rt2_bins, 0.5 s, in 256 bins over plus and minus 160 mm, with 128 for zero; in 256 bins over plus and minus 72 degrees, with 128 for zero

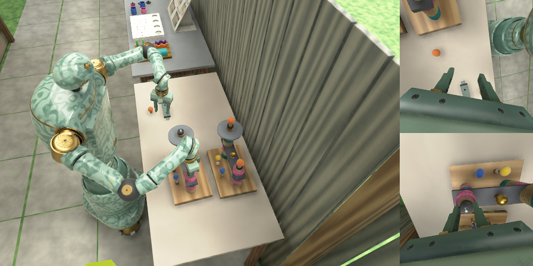R 570 -218 206, 0 1 -100, -41 91 1, 30. L 403 149 228, -9 -12 -99, -98 21 6, 56. Base. Camera 625 -856 1309, -1 62 -79, 100 2 0

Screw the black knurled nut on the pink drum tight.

0 128 128 128 128 128 24 210 128 128 128 128 128 128 126 128 128 128
